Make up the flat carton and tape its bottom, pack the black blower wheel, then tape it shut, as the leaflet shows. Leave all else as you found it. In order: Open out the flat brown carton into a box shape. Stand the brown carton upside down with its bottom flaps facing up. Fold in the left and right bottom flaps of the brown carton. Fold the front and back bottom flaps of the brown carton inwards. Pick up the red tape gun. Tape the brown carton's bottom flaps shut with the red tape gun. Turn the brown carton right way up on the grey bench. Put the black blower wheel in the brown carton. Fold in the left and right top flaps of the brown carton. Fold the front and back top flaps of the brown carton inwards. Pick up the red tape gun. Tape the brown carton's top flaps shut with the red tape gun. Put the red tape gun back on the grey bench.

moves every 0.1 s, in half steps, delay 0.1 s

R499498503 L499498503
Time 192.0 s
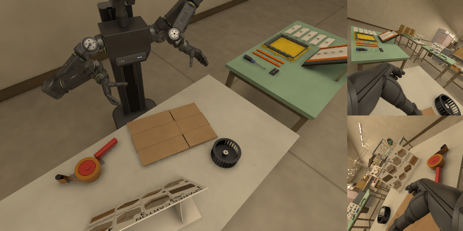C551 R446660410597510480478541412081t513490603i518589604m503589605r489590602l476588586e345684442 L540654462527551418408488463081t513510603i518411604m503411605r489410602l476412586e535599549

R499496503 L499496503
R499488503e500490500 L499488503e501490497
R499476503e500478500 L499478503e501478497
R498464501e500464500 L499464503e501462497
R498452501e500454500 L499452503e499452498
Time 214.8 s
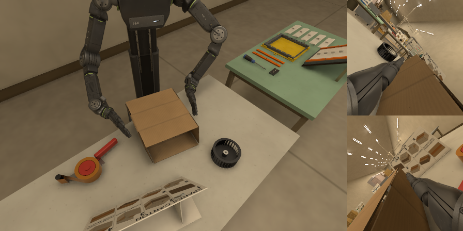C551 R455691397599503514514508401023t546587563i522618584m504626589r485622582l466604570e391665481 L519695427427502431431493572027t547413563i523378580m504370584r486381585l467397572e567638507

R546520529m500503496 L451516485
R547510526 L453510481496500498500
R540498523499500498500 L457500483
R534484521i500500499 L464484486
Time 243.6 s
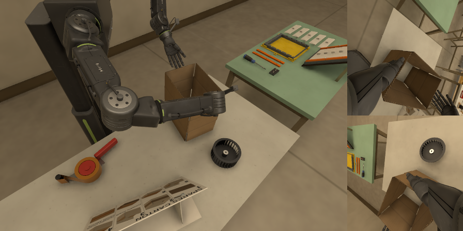C551 R543637395492511599533594492025t546587562i523620582m503629585r485622582l466604570e466596333 L513637452540511409474406477025t547413563i523379581m504371586r485379582l467397572e474581551

R464512571500498500500 L529512429
R462524572 L530522431
R462536569 L529534436m499501501
R468550563r499497503 L527548443
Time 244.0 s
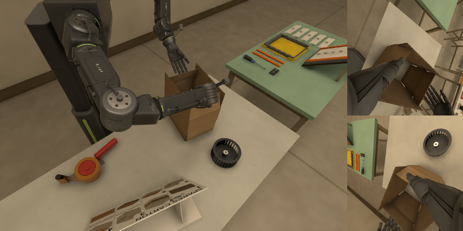C551 R538639407491512599534594491025t546587562i523620582m504629585r486624580l466604570e466597333 L518640440540512409475406476026t547413563i523379581m505369583r485379582l467397572e482583541

R472562555m500499501 L523560453m498502503
R479570543500500500500r498496504 L518570463m497504504
R484576533r497497503 L512576472501500502500m497505506
R490578524492500498500r499499501 L506580481508500502500
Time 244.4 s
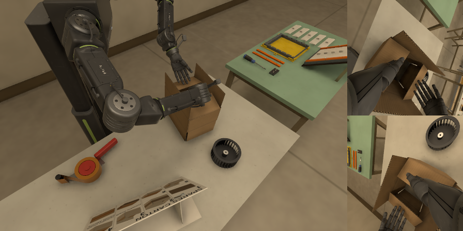C551 R534649415491513599534594491025t546587562i523620582m505630585r485621582l466604570e467600335 L522649432540512409475406476026t547413563i523379581m505370584r485379582l467397572e486589532

R494578516485500496500m498499502r500501500 L500580490515500504500m497503503
R498580508477500494500r501501499 L494580499523498506500m498500500e510524457
R503578498470500491500 L490578507530498509500m499500499r499499499
R511576488466500492500m497503497 L486574515534498508500m501498498r499497498e510510457
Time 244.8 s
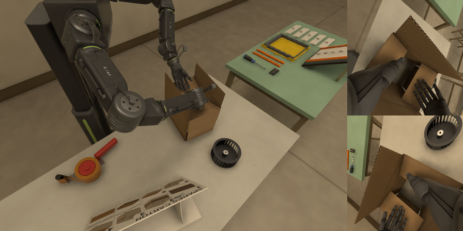C551 R533662417491521597536592483024t546587562i523620582m505626589r485621582l466604570e469605337 L522662430540521411477408468024t547413563i523379581m502374588r486381584l467397572e488595525

R515568480466502492500m497504495 L483566521534500508500m501497497r498497497e506512467
R512548482474502494500m497505493 L486546519526500506500
R507526488m497504495
Rm498504494 Lr499497497
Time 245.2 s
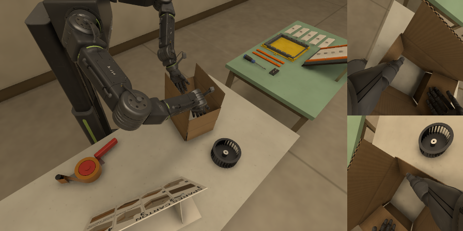C551 R535672414492536593540587469023t546587562i523620582m504626589r485621582l466604570e473606340 L521672433539537416481414453025t547413563i523379581m503371586r486380584l467398573e489597520

Ri500501499m499504494r500499501 Lr499497496
Ri500502498 L496500505
Rm500504494r500501500 Lr499500500l499498498
Rm500504493 Lr499499499
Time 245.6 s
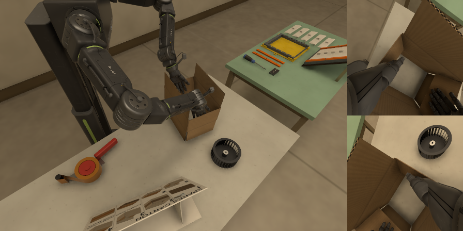C551 R536674413492539592540585467023t546587562i522620583m502627589r485620583l466604570e473606341 L520673433539540417482415451026t547413563i523379581m503371585r485379583l467398573e489597519

Ri500502498m500504493r500501499 Lr500498497l498498498
Ri500502497m500504492 L497498502r500498497
Ri500501498m501504492 Lr500498497l499499499
Ri500499501 Lr500499499l499500500
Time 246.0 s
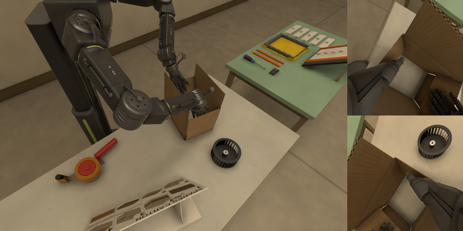C551 R536674413493539592540585467024t546587562i522621581m503627587r485621582l466604570e473606341 L520673433539539417481415451025t547413563i523379581m503371586r485379583l466397572e489597519

Ri500500499m501505493 Lr500500499
Ri500499500m501507491 Lr500499498l499498497
Rm501503496 Ll500498497
Ri500502497 Ll501500499
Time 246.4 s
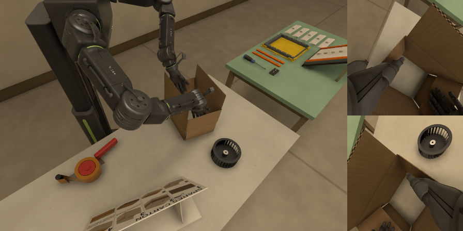C551 R536674414493539592540586467024t546587562i522617585m503630582r485622582l466604570e473606341 L520673433539539417481415451025t547413563i523379581m504371586r486381585l466397572e489597519

Rm501501499 Lr500496496
Lr500496495l501501500
Rm501502499 Ll500501501
Rm501501499 Lr499497496l500498497
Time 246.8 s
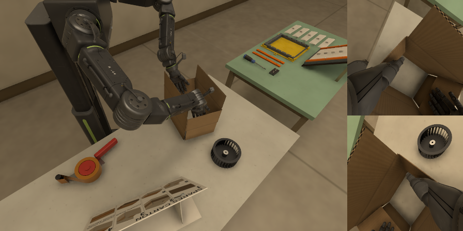C551 R536674414493539592540586467024t546587562i522618585m503630583r485622582l466604570e473606341 L520673433539539417481415451025t547413563i523379581m504371586r486379583l467399574e489597519

R498494501m501501499 L498496504498500501500
R491474511511500502500m501502497 L504476495489500498500
R483448524523500506500 L509450484477500494500l499498497
R480422524534498508500 L512426482467500491500r499498497
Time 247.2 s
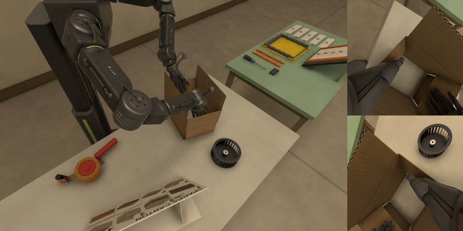C551 R535672414493537593539587469024t546587562i522618585m504629584r485622582l466604570e473606340 L521672432539537416481414454025t547413563i523379581m503371586r485378581l467399574e489597519

R482406517537498508500m501501500 L509410489462500490500r499499498
R489400505534498508500m500500502 L504402499464500490500
R495398496529500507500m500499502 L500396507470500491500
R498392494m499498502 L497390509
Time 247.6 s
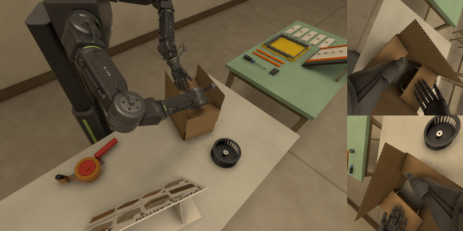C551 R533658417491518598535593486025t546587562i522618585m504631583r485622582l466604570e469604337 L522658430541518410477407470025t547413563i523379581m503371585r484377580l467399574e487597526

R500384493511500502500e490460482 L497382509488500496500r501501502e495436532
R498376497506498501500e494454485 L496376505e499418523
R497372499e499468491 L495372503e497408517
R497372502e499462491 L497370502
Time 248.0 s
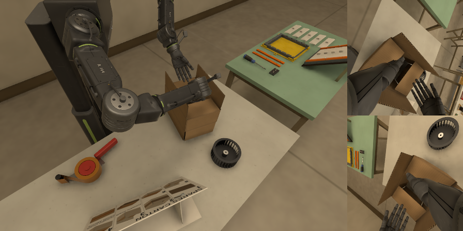C551 R534642415491512599533594491024t546587562i522618585m504629585r485622582l466604570e467598334 L522642431541512410475406476025t547413563i523379581m503371585r485377580l467399574e486588532

R497376502i500499500e500462493 L497376502r500501501
R497406502i501502497 L498406501
L496446501
R497478502
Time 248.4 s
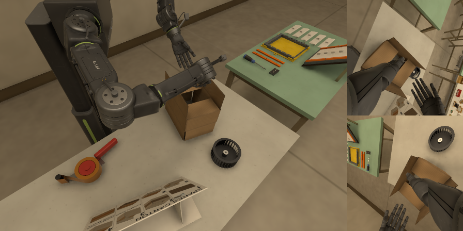C551 R533621415491512599533594492023t546587562i522617586m504629585r485622582l466604570e466592332 L522621431541512410475406477025t547413563i523379581m503371585r485379582l467399574e485573534

Ri500503496 L498492501
hold
hold
R483492500497502499500 L496494501484480484500
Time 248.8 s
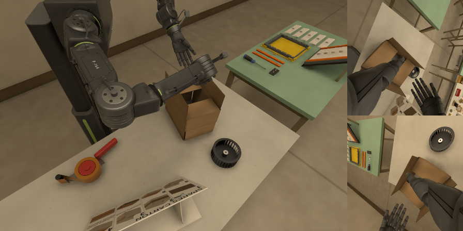C551 R534620415490512599533594492024t546587562i522618585m504629585r485622582l466604570e466591332 L522620431541511409475406477025t547413563i523379581m503371585r485379582l467399574e484570534

R466488496496502501500 L495486496467460467500
R451484492494504502500 L500478493449448450500
R437484490498506504500 L511468488435450440500
R421486486502508506500 L534466482428464433500
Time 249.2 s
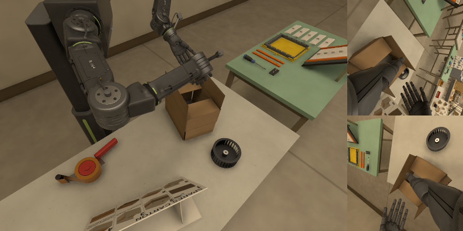C551 R529618414492514599533594490024t546587562i522618585m504629585r485622582l466604570e463590330 L523617430557489418462409485025t547413563i523379581m503371585r485379582l467399574e486583533

R405490485507510510500 L556466476428486430500
R389496486513512513500 L586474477443518437500
R382504491519514514500 L610486483465548452500
R391510497522516511500 L621508500498566479500
